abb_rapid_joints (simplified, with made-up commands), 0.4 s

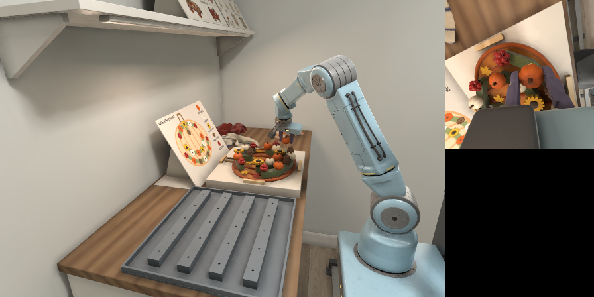R joints 8 25 -46 101 -4 49 33, 419 -389 980, 5 -37 -93, -98 15 -12, 35. Torso joints 408. Base. Camera 291 802 1363, 30 -89 -34, -95 -31 -4
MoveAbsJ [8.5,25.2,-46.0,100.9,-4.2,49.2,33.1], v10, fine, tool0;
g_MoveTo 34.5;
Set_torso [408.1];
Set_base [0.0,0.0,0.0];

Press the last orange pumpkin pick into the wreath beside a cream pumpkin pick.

MoveAbsJ [8.4,25.9,-46.1,101.8,-3.8,47.2,33.8], v30, fine, tool0;
g_MoveTo 0.0;
Set_base [0.0,-0.2,0.0];
